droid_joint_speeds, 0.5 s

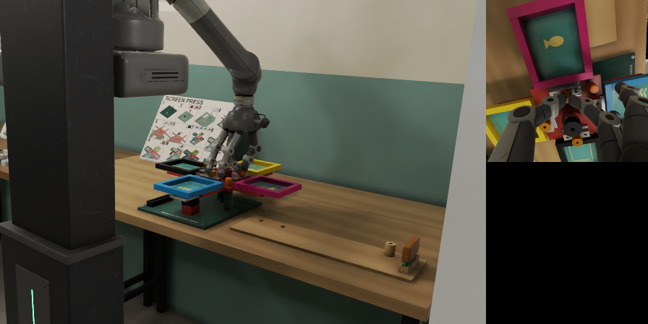R joints -46 66 -48 113 65 50 130, 534 46 937, 0 0 -100, -97 25 0, 3, tips 0 -14 174, 30 95 176, 0 13 176, -30 95 176. Torso joints 974. Base. Camera -595 -775 1267, 79 57 -22, 59 -80 5

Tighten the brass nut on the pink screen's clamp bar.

[-0.06, 0.08, -0.09, -0.01, 0.03, 0.13, 0.66, 0.82, 0.000, -0.040, 0.008, 0.000, 0.057, -0.036, 0.000, 0.043, 0.013, 0.000, 0.053, -0.034, 0.000, 0.000, 0.000, 0.002]
